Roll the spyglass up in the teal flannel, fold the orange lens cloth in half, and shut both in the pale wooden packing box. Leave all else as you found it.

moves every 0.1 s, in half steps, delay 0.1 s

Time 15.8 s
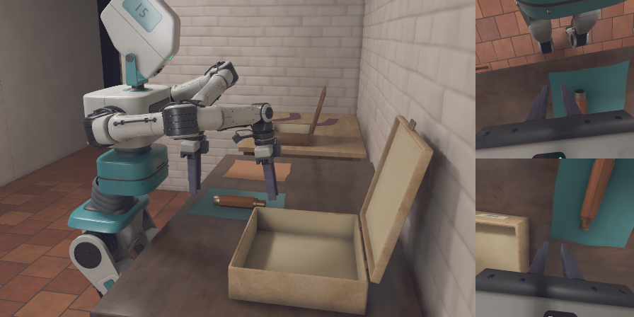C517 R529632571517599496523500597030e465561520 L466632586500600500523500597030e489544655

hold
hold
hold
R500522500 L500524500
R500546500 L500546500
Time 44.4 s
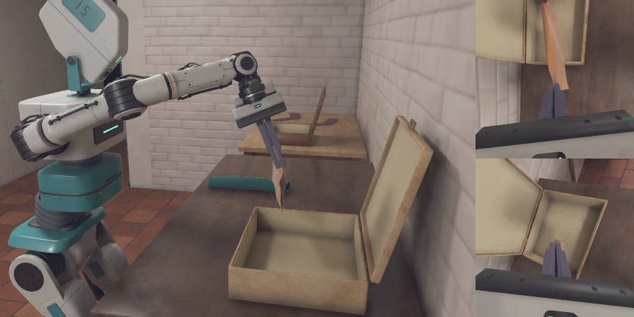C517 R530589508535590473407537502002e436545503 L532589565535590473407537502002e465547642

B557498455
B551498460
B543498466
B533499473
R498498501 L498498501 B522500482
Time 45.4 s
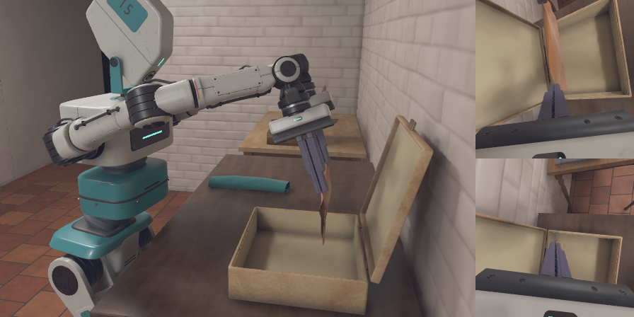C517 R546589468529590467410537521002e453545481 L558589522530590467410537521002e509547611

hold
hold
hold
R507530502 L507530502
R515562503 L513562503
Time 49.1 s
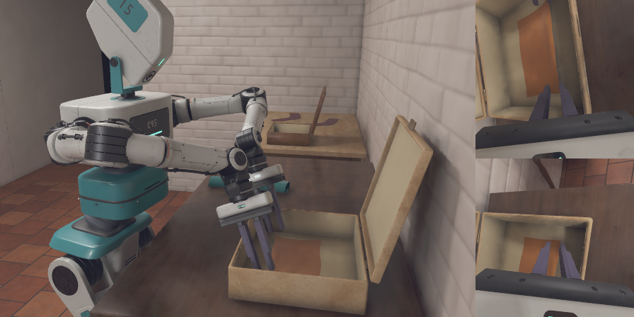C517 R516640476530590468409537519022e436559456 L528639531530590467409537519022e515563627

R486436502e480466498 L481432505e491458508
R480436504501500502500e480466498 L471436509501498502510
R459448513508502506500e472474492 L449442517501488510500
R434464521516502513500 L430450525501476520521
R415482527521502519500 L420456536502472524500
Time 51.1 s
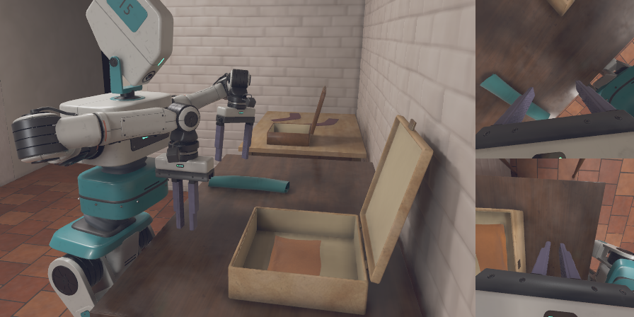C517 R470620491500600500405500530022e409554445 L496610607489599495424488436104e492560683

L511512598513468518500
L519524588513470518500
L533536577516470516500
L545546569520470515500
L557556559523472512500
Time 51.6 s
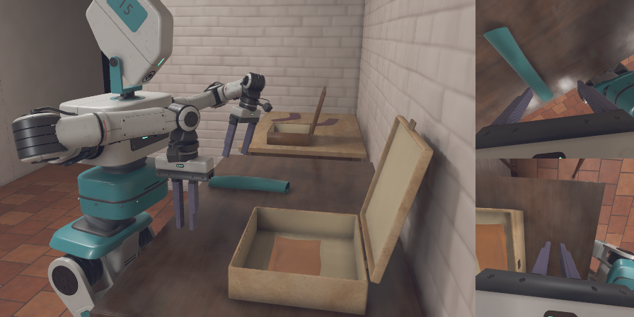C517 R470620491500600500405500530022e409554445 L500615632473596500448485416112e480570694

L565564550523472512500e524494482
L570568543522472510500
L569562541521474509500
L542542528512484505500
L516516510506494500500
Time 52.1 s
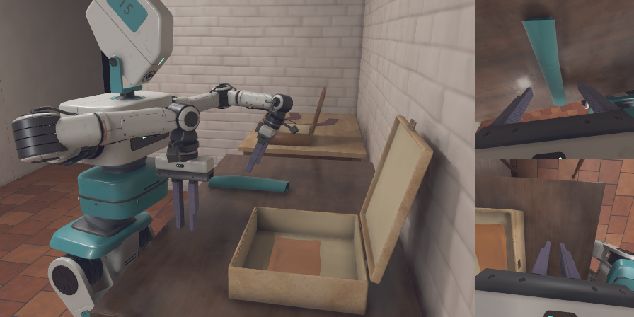C517 R470620490500600500405500530022e409554445 L516631646459591509474498403112e487569689

hold
hold
L491522492499496498500
L480542485499494498500
L479548491
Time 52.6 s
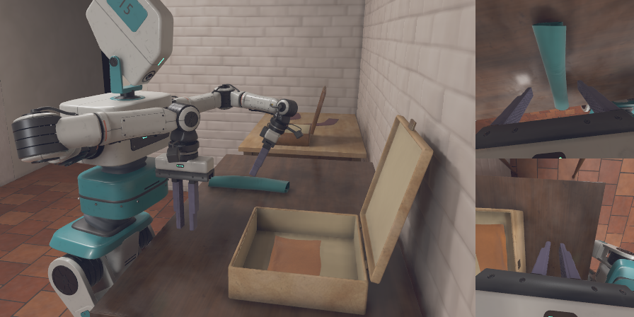C517 R470620490500600500405500530022e410554445 L518635646459591509478500403112e488570688

L482546500500498500460
L480544504500500500460
L481540505499500498460
L488524502
L496508501500500500460
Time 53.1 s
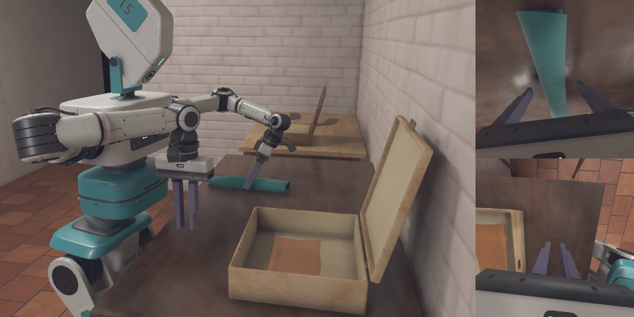C517 R470620491500600500405500530022e410554445 L512647646459591509479500402100e486573691

L502500499500500500460
L502500499500500500465
hold
hold
hold
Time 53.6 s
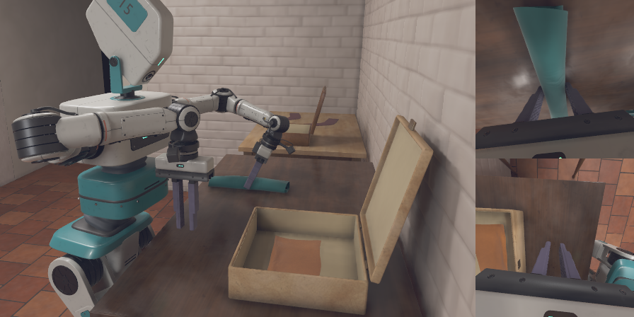C517 R470620491500600500405500530022e410554445 L511648646459591509479500402043e485573691

hold
hold
R486500465 L500468500
R469500429 L502436499
R462500414 L501424486500498497500
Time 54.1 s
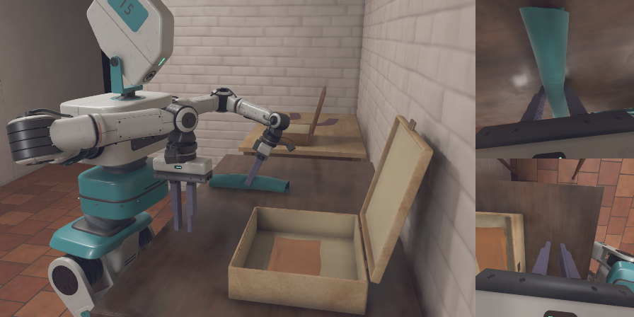C517 R468620485500600500405500530022e407555444 L512644646459591508479500402042e485573691

R463500416 L505428472500494497500
R466500419 L515436446496484495500
R465500417 L520444421495474491500e528472474
R463500416 L521448407495470491500e533466467
R468502422 L524448401495470491500
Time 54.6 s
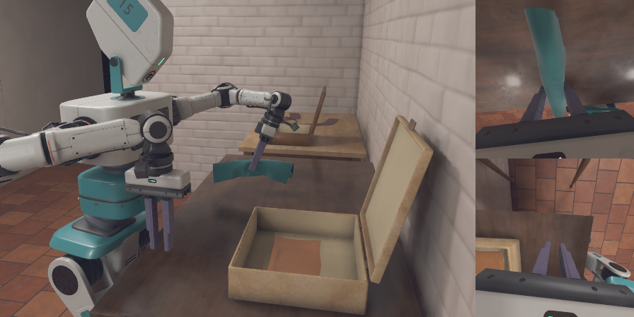C517 R458620462501600501405500530022e388563441 L515626632464593501494498400042e488568688

R481502453 L524450401494470490500
R493500485 L524450401493470488500
L525448403494470490500
L525448403494470490500
L525448403494470490500
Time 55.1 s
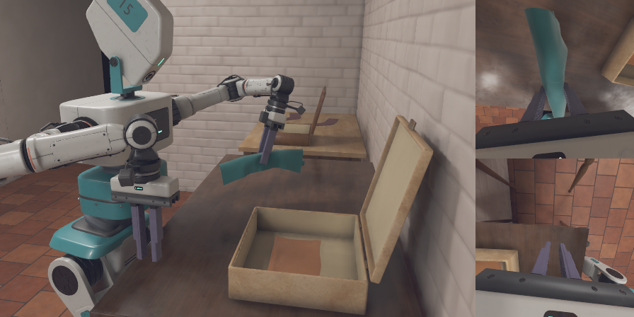C517 R454620454500600500405500530022e381566441 L522612604475596487522493403042e498560677

L525448403495470488500
L525452403495470488500e521458444
L525456403493470488500e516458442
L527464402491470489500
R500500500 L529476400492470491500
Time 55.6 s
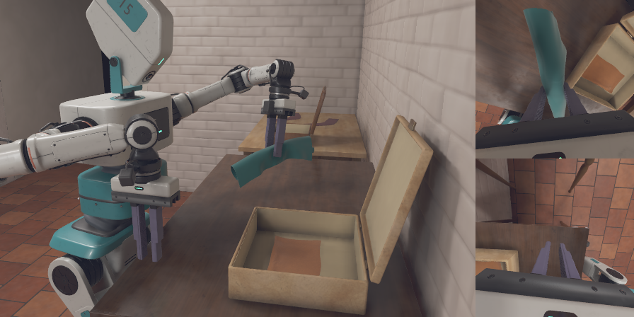C517 R454620454500600500405500530022e381566441 L529600577491597477547484413042e504550661

L527488399489470493500
L525500396486470496500
L526510394483472496500
L528516393483472496500
L529520395483472496500
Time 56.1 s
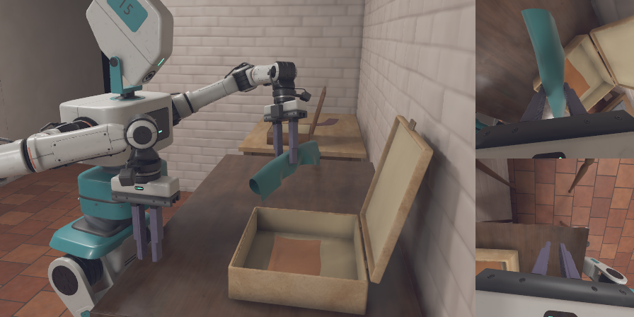C517 R455620454500600500405500530022e381566441 L537599548503594466568473432042e509546643

L529520395483472496500
L529520395485470497500
L529518395485470497500e498502420
L528518396483472496500e494504421
L528518396483472496500
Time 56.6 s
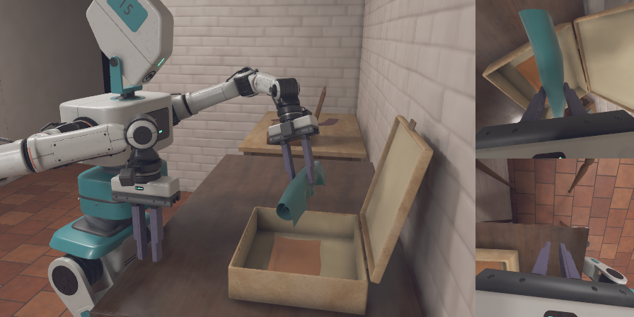C517 R455620454500600500405500530022e381566441 L545605519517588455583463458042e511548622

L529520395483472496500
L528518403486474496500
L516508442492482496500
L507500484
hold
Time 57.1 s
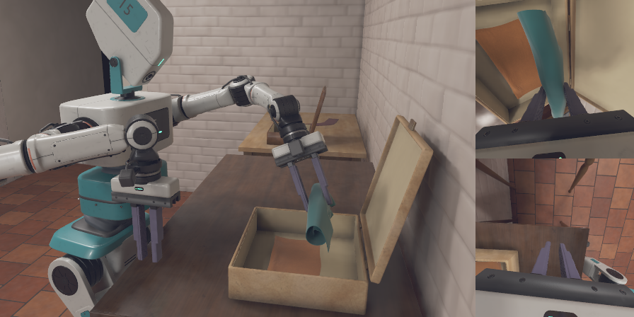C517 R455620453500600500405500530022e381566441 L551610496529582451588457481042e507552600

hold
hold
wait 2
L498496501
hold
hold
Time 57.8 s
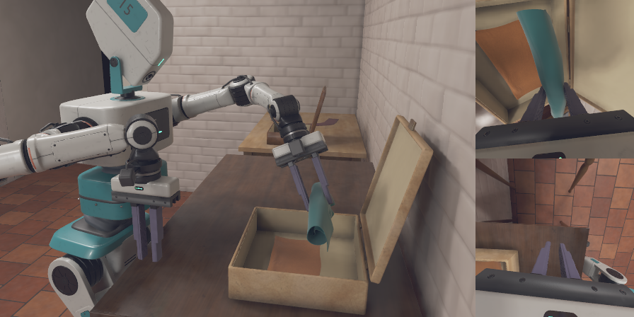C517 R455620454500600500405500530022e381566441 L551610497529582451588457481042e507552601

hold
L507528499
L514560498
L516574497498500501500
L516570497
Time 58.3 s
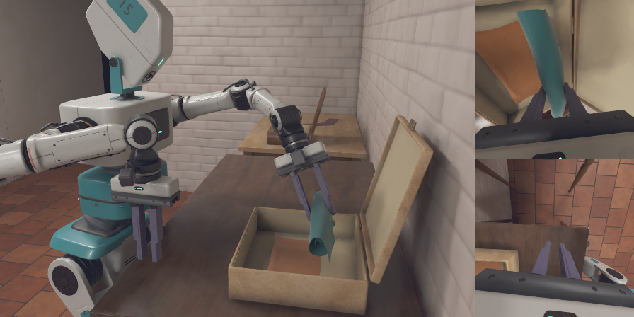C517 R455620454500600500405500530022e381566441 L553618496529582451588458481042e508555600

L513568497
L513566497
L517558496
L520548496
L520538496
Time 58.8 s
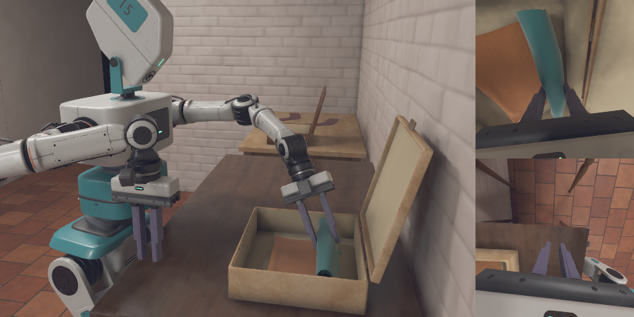C517 R455620454500600500405500530022e381566441 L557636495529582451589458481042e509567597

L522534495500500500520
L517528496
L513520497
L507508499
hold
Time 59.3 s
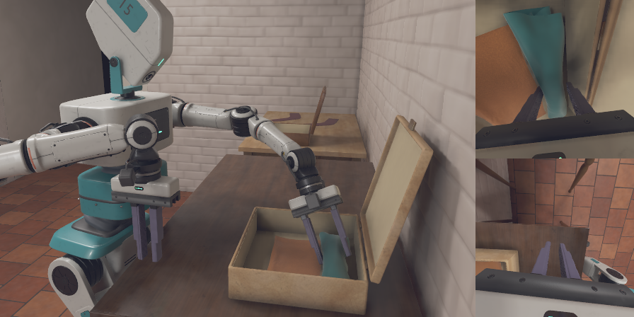C517 R454620454500600500405500530022e381566441 L562644494528582450589458481062e507575592

hold
hold
hold
hold
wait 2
L492478515
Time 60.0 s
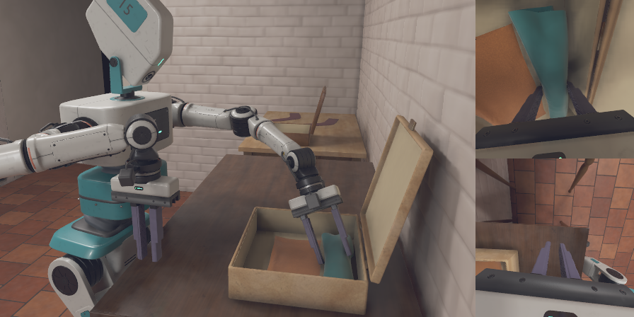C517 R454620454500600500405500530022e381566441 L562644494528582450589458481062e507575592

L482452531
L481436540
L481438540
L487440540498500501500
L496442545494498502500
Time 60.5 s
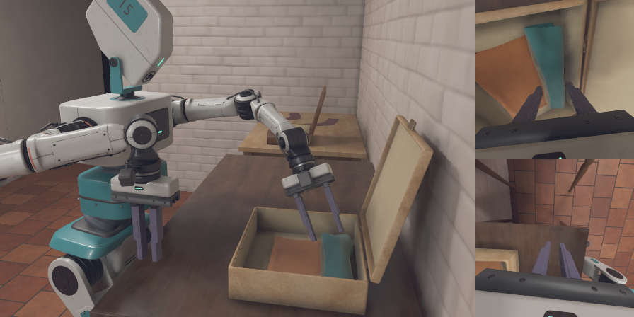C517 R455620454500600500405500530022e381566441 L558630503529582450589457481062e511564604

L516444557482490507500
L537446566470484514500e514490601
L552446571463480515500
L557448575463478515500
L556448576463480515500
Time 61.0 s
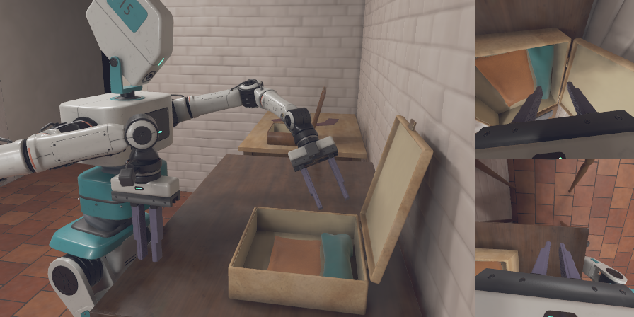C517 R455620454500600500405500530022e381566441 L566615520530571436593464503062e514558628

L559448576463480515497
L560448575463478515497
L559448570465478514500
L560450556463478512500
L564454535462480514500
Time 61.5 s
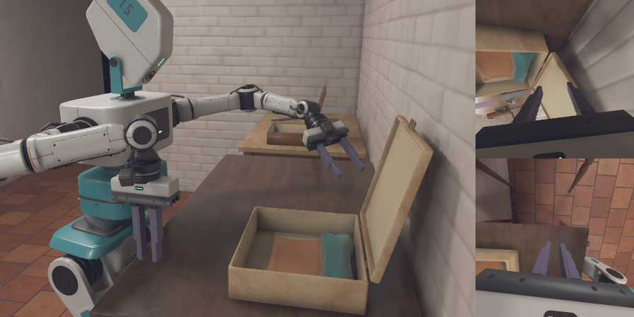C517 R454620454500600500405500530022e381566441 L582600540536550421593483532059e512566652

L567462502462484517500
L564470477464488517500
L539484478478492511500
L512494493
hold
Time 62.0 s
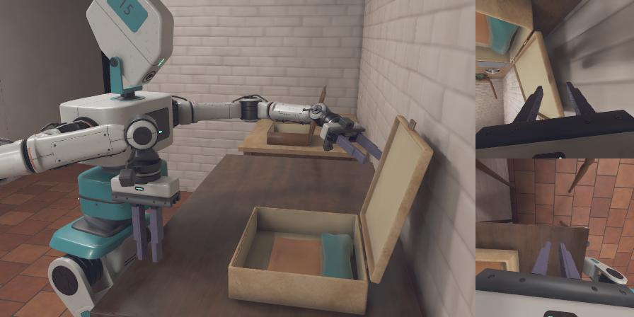C517 R455620454500600500405500530022e381566441 L596592540541531414589507545059e514575649

hold
L510508478500500497500
L519514458
L516516450
L508510454
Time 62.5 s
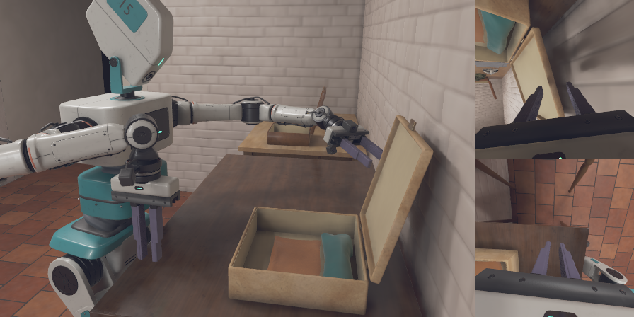C517 R455620454500600500405500530022e381566441 L599594534541531414589505545059e515576644

L498504460
L489500465499500496500
L479496481498500486500
L470496499496500477500
L464492510494500474500
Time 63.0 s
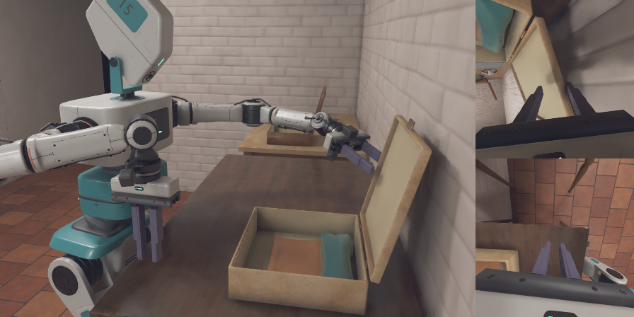C517 R455620454500600500405500530022e381566441 L596594526543527414589499545060e516577637

L461492509494500474500
L465494506494502477500
L470496504496502480500
L477500506497500484500
L485498513497500487500
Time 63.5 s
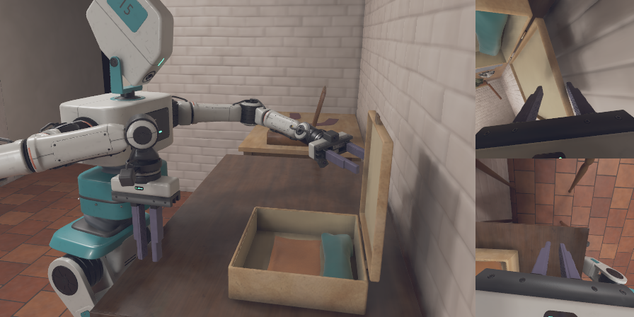C517 R455620454500600500405500530022e381566441 L587593528548512413587481545059e514578648

L495498528
L503492541
L500464534501504502500
L493438519504508502497
L488420507507510502500
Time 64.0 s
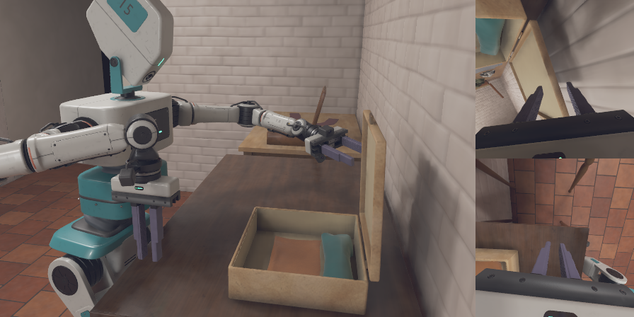C517 R455620454500600500405500530022e381566441 L586587536547510412587478544059e511581656

L484412503508510504500
L484408503507510505500e500462497
L484408503505510503495e502466490
L483410501507512502500
L480410498507512502500
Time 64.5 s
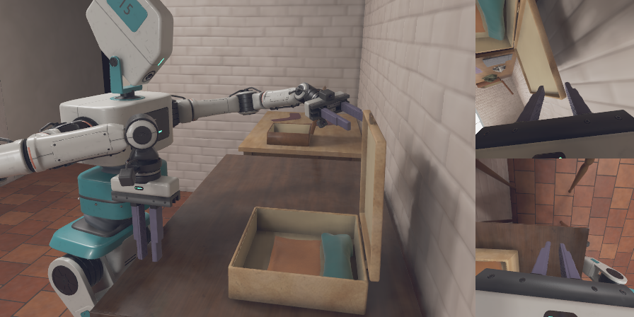C517 R455620454500600500405500530022e381566441 L582563537537517409592478533051e511570656

L480424488505508503500
L481438471505506503500
L482464450
L479484431500502500500
L478494421
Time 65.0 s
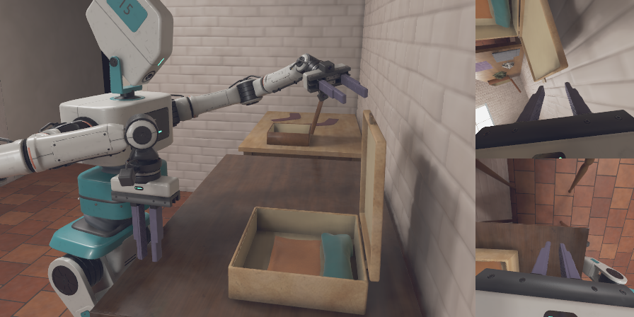C517 R454620454500600500405500530022e381566441 L576547528531522407594479526051e512559648

L480498417
L479500416
L480500423
L487500453
hold
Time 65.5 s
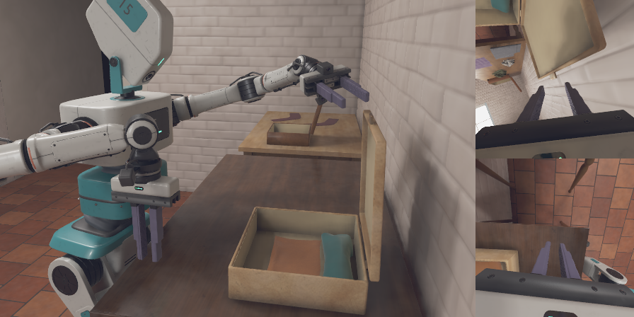C517 R454620454500600500405500530022e381566441 L570546507530522407594479526051e513554632

hold
hold
L506508479
L513518460501500502500
L518522453
